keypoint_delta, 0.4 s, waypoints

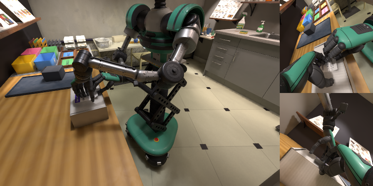R -224 369 558, -69 57 -44, -47 -82 -33, 13, tips 17 35 123, 21 63 125, 4 62 125, -12 62 122, -27 61 109. L -245 373 514, 8 99 -10, 66 -13 -74, 57, tips 15 -10 124, 21 -83 125, 4 -83 125, -12 -84 121, -27 -86 109. Base. Camera 1291, 0 57 82, 100 0 0

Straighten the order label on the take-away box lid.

R500500500506512505493489496t497488502i500501500m500501500r500504500l500506500 L499506500506498495501502501t500500500i500500500m500497502r500500500l500500500 B501500500
